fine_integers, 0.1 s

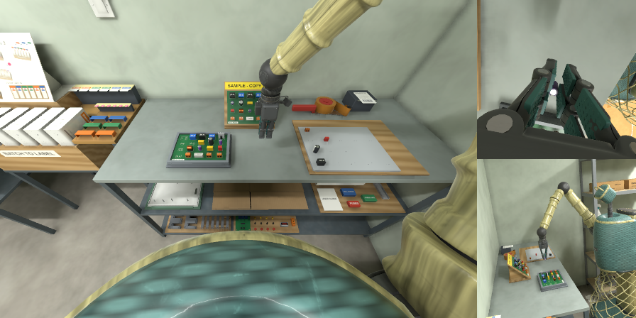R 641 -154 108, 0 -2 -100, -100 7 0, 12. Base. Camera 128 -6 554, 65 -5 -76, -7 -100 0
64122,-15416,10831,21275,-22925,134,1214,0,0,0

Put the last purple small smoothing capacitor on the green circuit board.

64943,-9985,10769,21322,-22973,73,0,-2,9,-4
